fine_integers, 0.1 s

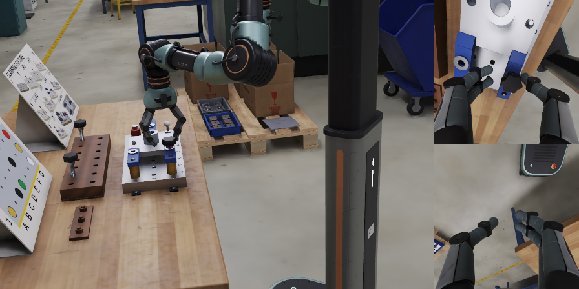R 370 -372 163, 0 1 -100, -8 100 1, 28, tips 0 -23 145, 12 22 146, -12 22 146. L 307 330 83, 1 0 -100, -60 -80 -1, 47, tips 0 33 146, 12 -31 147, -12 -31 147. Base. Camera -707 1591 692, 52 -77 -37, -84 -53 -6
37016,-37178,16274,1202,-31363,-86,2843,0,-2311,14514,1151,2235,14650,-1152,2249,14641,30652,33018,8319,-29788,9836,-134,4673,0,3282,14586,1152,-3109,14655,-1151,-3092,14657,0,0,0

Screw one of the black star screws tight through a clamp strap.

36984,-37005,16348,1205,-31350,-57,2838,0,-2321,14512,1152,2243,14644,-1151,2258,14635,29528,33351,8231,-29797,9856,-96,5023,0,3588,14656,1151,-3118,14649,-1152,-3054,14650,-29,5,4
